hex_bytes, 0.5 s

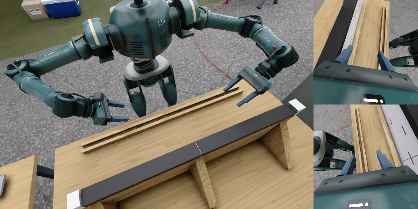R -179 494 316, 69 67 27, 36 1 -93, 62. L 274 491 367, -69 67 -28, -36 2 93, 74. Base. Camera 803, -7 82 57, 100 8 0

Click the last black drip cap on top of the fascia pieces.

8008008008008008006F2851BA77C3800800800530800800800
